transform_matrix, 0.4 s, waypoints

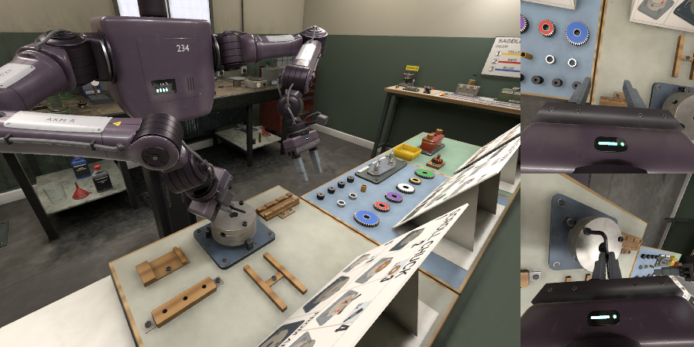R 415 -19 986, -24 56 -79, -32 72 61, 5. L 452 255 1002, 47 3 -88, 7 -100 0, 60. Base. Camera 859 -283 1375, -67 55 -49, 63 77 1
right matrix: -0.918 -0.316 -0.242 0.415 -0.398 0.723 0.565 -0.019 -0.003 0.614 -0.789 0.986; gripper: 0.005
left matrix: 0.881 0.069 0.468 0.452 0.059 -0.998 0.035 0.255 0.469 -0.003 -0.883 1.002; gripper: 0.060
base: 0.000 0.000 0.000

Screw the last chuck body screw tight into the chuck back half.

right matrix: -0.917 -0.299 -0.262 0.414 -0.398 0.683 0.612 -0.017 -0.004 0.666 -0.746 0.982; gripper: 0.000
left matrix: 0.881 0.068 0.468 0.451 0.059 -0.998 0.034 0.255 0.469 -0.003 -0.883 1.003
